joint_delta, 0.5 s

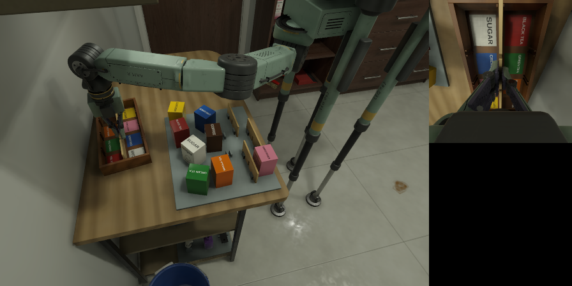R joints -44 104 94 69 75 92 59, 841 98 862, 0 0 -100, 99 10 0, 4. Torso joints 580. Base. Camera 681 687 1410, -17 -64 -75, -97 26 1

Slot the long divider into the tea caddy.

R499496502503503496498513 B500500500
